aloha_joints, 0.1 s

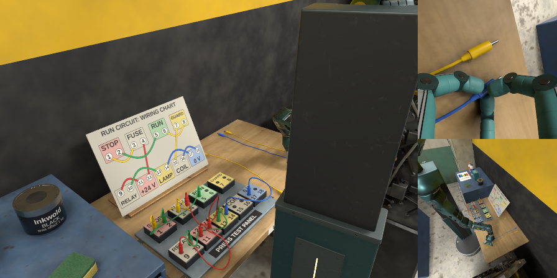R joints -50 13 65 -33 -63 -159, 372 195 6, 1 -50 -87, -85 -46 25, 9, tips 0 -14 135, 8 5 132, -13 7 136. Torso joints 822. Base. Camera -763 -88 757, 73 48 -48, 53 -85 -4
[-0.880, 0.226, 1.140, -0.573, -1.104, -2.777, 0.06, 0.000, -0.014, 0.135, 0.008, 0.005, 0.132, -0.013, 0.007, 0.136, 0.822, 0.000, 0.000, 0.000]

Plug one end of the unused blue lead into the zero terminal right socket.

[-0.882, 0.211, 1.211, -0.562, -1.152, -2.807, 0.00, 0.000, -0.011, 0.134, 0.010, 0.006, 0.135, -0.008, 0.004, 0.133, 0.822, 0.000, 0.000, 0.000]
